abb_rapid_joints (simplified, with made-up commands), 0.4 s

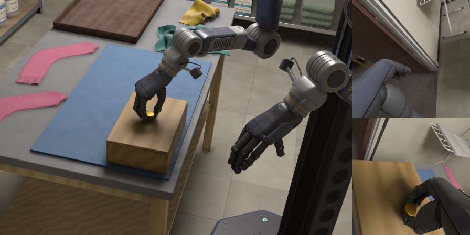R joints 12 3 -25 95 -2 -61 5, 475 -117 103, 0 0 -100, 99 16 0, 12, tips 15 32 124, 24 61 125, 6 58 125, -10 43 56, -22 41 51. L joints 96 40 -76 123 43 -86 6, 397 333 284, 0 0 -100, -100 0 0, 96, tips 15 12 123, 21 -106 124, 4 -106 125, -13 -107 122, -28 -104 102. Torso joints 731. Base. Camera 961 1121 1025, -34 -75 -57, -93 36 8
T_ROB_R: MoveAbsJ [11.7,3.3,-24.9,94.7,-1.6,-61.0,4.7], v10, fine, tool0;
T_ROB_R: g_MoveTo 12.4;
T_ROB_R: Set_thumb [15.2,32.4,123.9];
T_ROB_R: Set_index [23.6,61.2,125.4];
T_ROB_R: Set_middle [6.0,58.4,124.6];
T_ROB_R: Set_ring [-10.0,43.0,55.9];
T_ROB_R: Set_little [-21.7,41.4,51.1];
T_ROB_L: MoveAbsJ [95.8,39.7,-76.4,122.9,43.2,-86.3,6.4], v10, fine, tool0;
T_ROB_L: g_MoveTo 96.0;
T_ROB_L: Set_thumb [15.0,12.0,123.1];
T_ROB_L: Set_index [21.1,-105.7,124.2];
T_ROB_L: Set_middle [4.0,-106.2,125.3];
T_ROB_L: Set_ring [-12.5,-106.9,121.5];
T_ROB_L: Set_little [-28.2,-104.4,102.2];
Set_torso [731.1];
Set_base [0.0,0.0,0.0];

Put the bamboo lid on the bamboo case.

T_ROB_R: MoveAbsJ [11.9,2.2,-24.7,94.8,-2.0,-59.1,4.4], v20, fine, tool0;
T_ROB_R: g_MoveTo 19.0;
T_ROB_R: Set_thumb [15.1,28.3,123.8];
T_ROB_R: Set_index [23.8,65.0,125.6];
T_ROB_R: Set_middle [5.9,62.1,124.8];
T_ROB_R: Set_ring [-10.1,43.3,55.7];
T_ROB_R: Set_little [-21.3,41.4,51.1];
Set_base [0.1,0.0,0.0];
